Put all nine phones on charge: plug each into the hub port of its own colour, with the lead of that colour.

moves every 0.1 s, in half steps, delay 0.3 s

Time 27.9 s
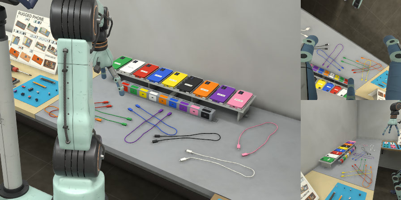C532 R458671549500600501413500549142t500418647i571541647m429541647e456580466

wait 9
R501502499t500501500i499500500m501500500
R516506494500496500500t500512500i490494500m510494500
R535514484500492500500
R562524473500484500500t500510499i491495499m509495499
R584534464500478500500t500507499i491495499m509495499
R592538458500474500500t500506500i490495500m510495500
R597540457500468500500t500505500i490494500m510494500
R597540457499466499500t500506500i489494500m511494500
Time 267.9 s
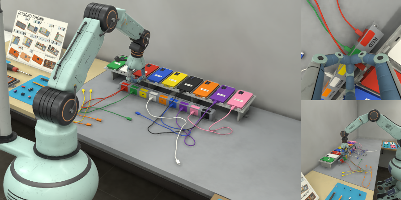C532 R480735672485599505549503587000t500493632i507502633m493502633e454628602

R500500503510506507500t500508494i487494490m514494490
R500500503510508507500t500509493i485493488m515493488
R499498501508506509500t500511492i484492486m517492486
R498498504508506509500t500512491i482491484m518491484
R500498503508506509500t500513489i481490482m520490482
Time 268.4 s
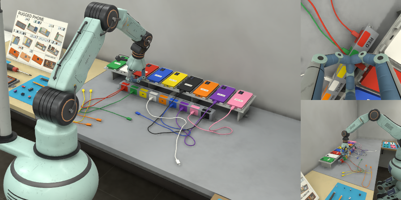C532 R479735673480597513553499585000t500493632i507503633m493502633e455627601

R501500501505504506500t500512490i482491484m518491484
R500500500504502504500t500508494i487494490m514494490
R499500501t500506495i489496492m511496492
R501502501
R503502503
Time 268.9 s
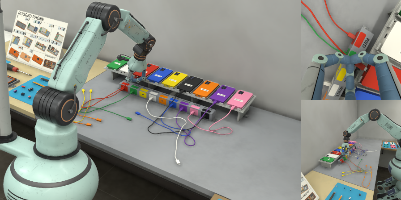C532 R479734674474594521557498582000t500494632i506502633m493502633e457627599

R503502503t500507495i488495491m512495491
R501502501t500509494i487494490m514494490
R501502501t500510493i485493488m516493488
R503502503t500511492i483492486m517492486
R503502503t500512490i482491483m519491483
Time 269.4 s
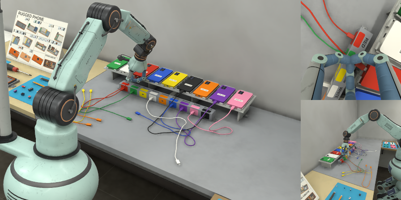C532 R479735674473594521557498582000t500493633i506502633m493502633e458627600

R506500503t500514489i480490482m520490482
R508496503
R511494503
R513492502
R511494503
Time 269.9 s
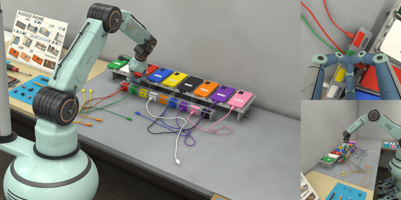C532 R480735674473594521557498582000t500493633i506501633m493501633e458628600

Rm521492481
hold
hold
hold
R503500500
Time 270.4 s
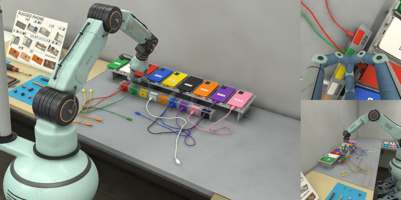C532 R481734674473594521557498582000t500493633i506501633m493500633e459628600

R497500494
R493500490
R489500485t500511492i484493487m517493487
R484500485499502499500t500507495i489496492m512496492
R475504485496504496500
R458508481492508494500t500508494i488495490m513495490
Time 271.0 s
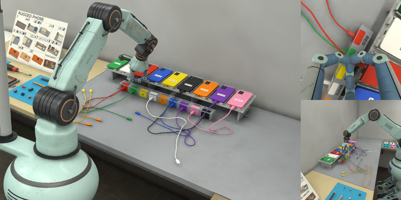C532 R480734673473594521557498582000t500493633i506501633m493501633e458626599

R443512476489510491500t500510493i486494488m515494488
R439522472485514487500t500511492i484493487m516493487
R442530472484516485500t500512491i483492485m518492485
R451542477484516485500t500513489i481491482m519491482
R460552480484516485500t500514488i480490480m521490480
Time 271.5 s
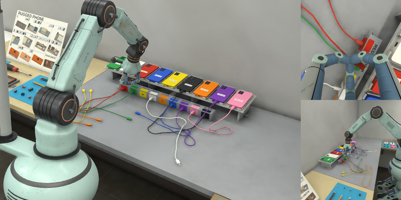C532 R471736668479596518561499579000t500493633i506502634m493502634e452621597

R467558484485516487500
R474556489486516485500i480490481
R486540494491512490500
R494526497495506494500m521490481
R500512500497504497500t500509492i486493487m515494487
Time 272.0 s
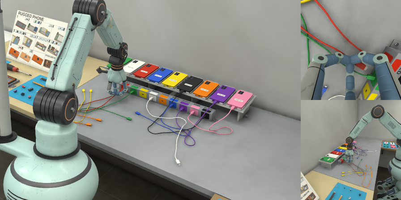C532 R458749661494600505573501568000t500493633i506502634m493502634e444622602

R500506500499502499500t500499497i498500495m503501495
Rt500491500i506506498m494506498
Rt500490501i508507500m492507500
R500500500t500490502i508507501
Rt500492502i507505501
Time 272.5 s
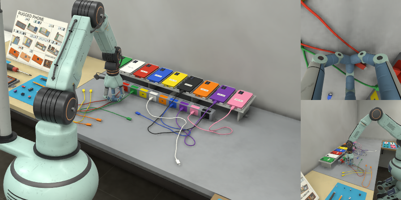C532 R457755661500600500577500563000t500493632i507502633m493502633e442626606

Rt500494502i504504501m498502500
Rt500496502m500501500
Rt500498501i502501500m501500499
Rt500502500i497498499m504498498
Rt500505498i493496496m507496496
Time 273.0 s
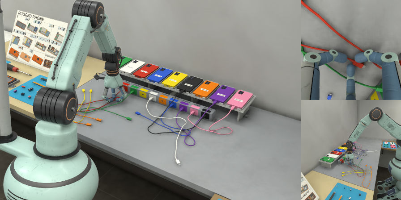C532 R457755661500600500577500563018t500483632i515509632m486508633e442626606

Rt500508497i490494495m509495495
Rt500506497i493496495m507496495
Rt500503499i493497496m506498496
Rt500500501i495499498m505500498
R500498500t500496504i500502502m500503502
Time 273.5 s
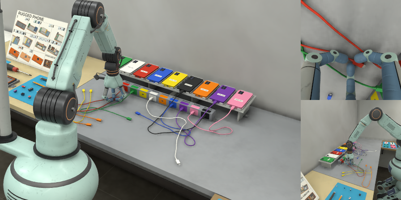C532 R457755661500600500577500563013t500487630i514507631m488506631e442626606

R500492500t500496503
R500488500t500497502
R497492497i499500500
R495498494
R496504496t500498500m498501500
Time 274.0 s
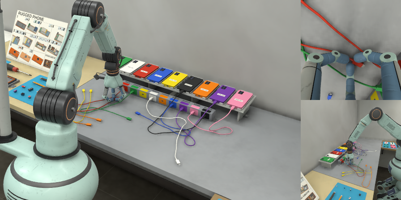C532 R457755661500600500577500563012t500487631i514507632m488505632e442626606

R497510497
R499518499t500499500
R500520500
R500514500
Rt500500501
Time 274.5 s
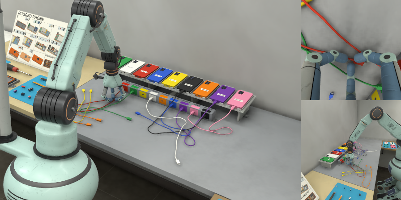C532 R456754660500600500577500563015t500484632i514508633m487508633e442625605

Ri501501501
Ri501501502m500501502
Rt500499502
Rt500503502i497498502m503499502
Rt500504501i497498501m503498501
Ri497498501m504498501
Rt500504501i496498501m504498501
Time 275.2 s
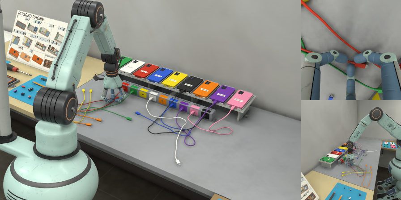C532 R456756660500600500577500563015t500485631i513508631m486508631e442626606

Ri501500501m499501501
Rt500504501
Rt500504500
Rt500504501i501500501
R501512499t500504501
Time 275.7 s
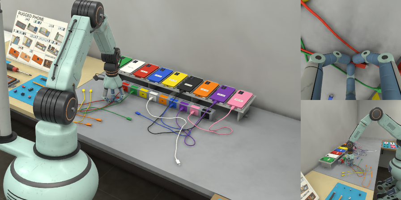C532 R456756660500600501577499563007t500490632i511506632m490506632e442626606

hold
Rt500504501
Rt500504501
Rt500499500i500499500m500499500
Rt500501499i497497499m503497499
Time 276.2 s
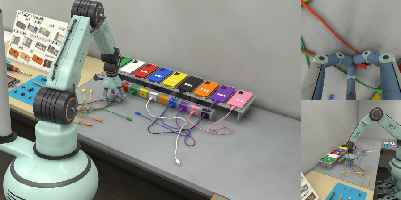C532 R456756660500600500577500563005t500496632i511507631m489507631e442626606

Rt500502498i495496497m505495497
Rt500504498i494496497m506496497
Ri495497497m507495497
R500500500
R500490500
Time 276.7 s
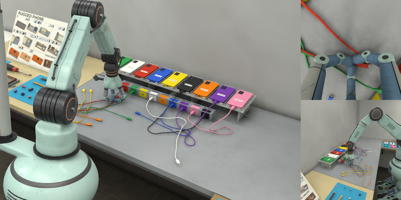C532 R456756660500600500577499563002t500497631i510506631m489507631e442626606

R500482500
R500476500t500505497
R500472500i497498498m506496496
R500472500t500503499i499499500m503498498
R500484500
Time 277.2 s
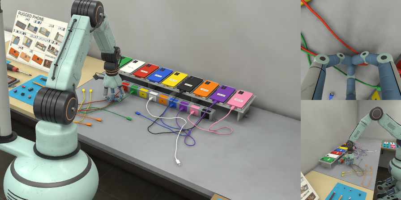C532 R456754660500600500577500563001t500497632i509505630m490506632e442625605

R500494500
hold
R500500500t500503498m504497498
R501500499500498500500
R504494499500494500500t500499498i499499499m502498498
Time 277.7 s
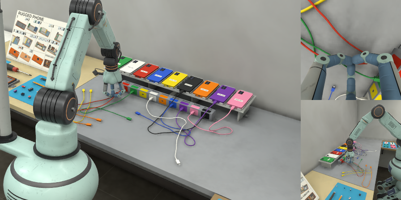C532 R456748660500600500577500563002t500497633i509506631m490507633e441622602

R509488498500490500500t500492500i502501500m499500499
R517478495500482500500t500488501i504502501m497501500
R521472494500474500500t500488501i504503501m496502500
R517476495500476500500t500493500i503502501m497502501
R511486498500484500500t500498499
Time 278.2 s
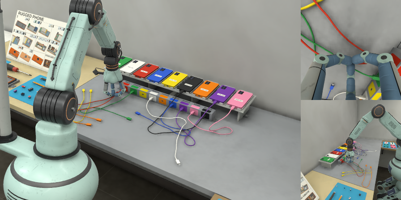C532 R457747659500600500575500567003t500495632i510505631m489506632e441621602

hold
R501500499
hold
hold
R516498512500496500500
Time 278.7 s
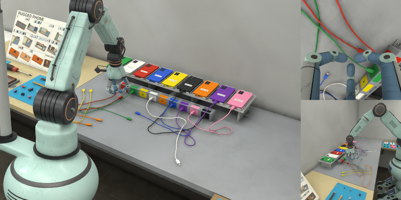C532 R461742658500600500562500578016t500484632i513508632m486508633e442618599

R530498521500494500500
R524500514
hold
R500500500
hold
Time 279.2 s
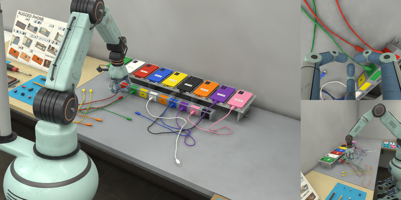C532 R463742660500600500561500579016t500484632i514508632m486508633e444620600

R499504501
R490522504
R481544506
R481556506
R489554502500502500500
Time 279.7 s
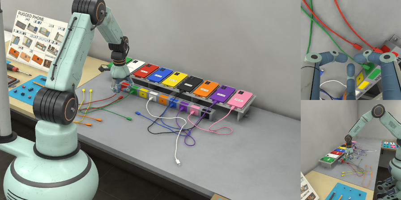C532 R465742661500600500560500580016t500484632i514508632m486508633e444620600

R496542501
R499530501
R500520497
R500516497t500505501i501500505m505497500
Rt500504501i501500505
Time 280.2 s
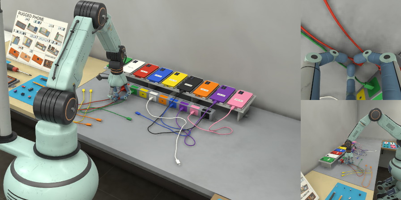C532 R462754662500600500561500579015t500484632i512507630m486508633e444627606

Rt500499501m500499499
Ri501500505
Ri501500505
hold
Ri501501506
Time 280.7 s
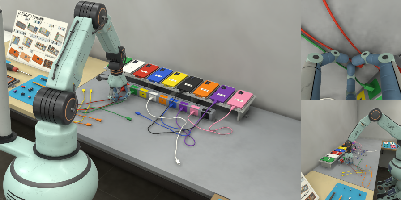C532 R461755662500600501561499579011t500486632i509505628m487508634e444628606

hold
Ri501501506
Ri505503505m502500499
Rt500502500i503502504m505498498
Rt500504499i501501503m507497496
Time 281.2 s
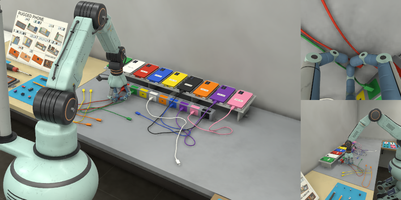C532 R461755663500600501561499579010t500485631i506503627m486507632e444628606

hold
hold
R500508500t500502500
R501500501i500501502m504498499
R501490501t500501501
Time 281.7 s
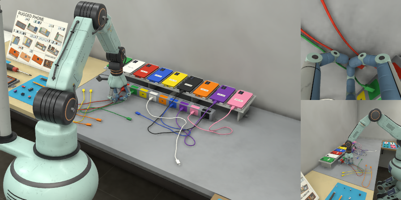C532 R461756662500600500561500579005t500487630i504502626m489506631e444628607

R501482501t500502500i499500501
R500478500m503498499
R500472500t500503499i497499499m503498498
R500472500t500502503i499500504m502499503
R500482500t500502502
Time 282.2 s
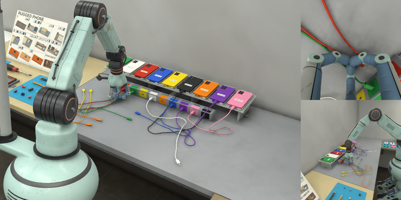C532 R461754662500600500561500579002t500489630i505503629m492504630e444627606

R500494500t500503502i498499503m503499502
Rt500505499m505498499
Rt500503498i497499498m504498497
Rt500504497i496498497m505497496
R500498500
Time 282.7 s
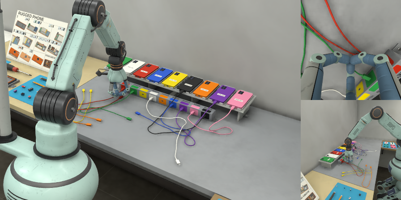C532 R461748662500600500561500579000t500491634i505503633m492504634e443624603

R506494500t500501498i499499498m502499497
R513486502500498500500t500496499i505503499m497503498
R521476505500494500500t500493500i508505500m494504499
R524472505500492500500i508505500m494504500
R518480505500494500500t500496500
R511488503
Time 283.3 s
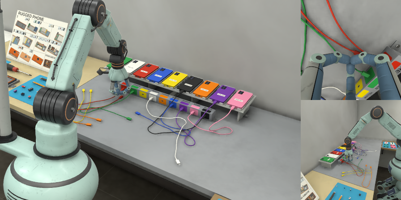C532 R463747662500600500561500580001t500490633i506503632m492504633e444623603

R506494503
hold
hold
R485522495
R472544493
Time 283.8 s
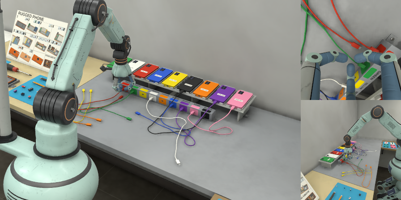C532 R467742664500600500557500582016t500484633i514508632m486508633e445622601

R473554495
R482556495500502500500
R493542498
R497524500
R499510499
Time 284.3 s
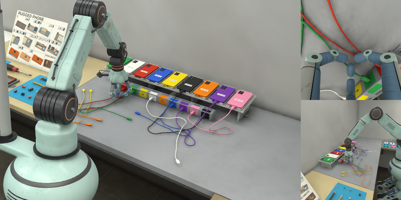C532 R462751662500600500557500582016t500484633i514508632m486508633e444625604

Ri500499501
hold
Rt500503502i497497501m505497500
Ri496497500
Rt500498502i496497500
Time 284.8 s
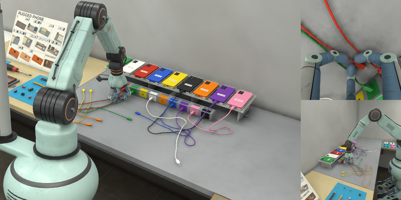C532 R462755662500600500558500582016t500485631i514509632m486508633e444628606

Rt500496501i495496499m505497499
Rt500496501m505497499
Ri496497500
Rt500499501i499499499m501500499
Rt500501500i496498497m504498497
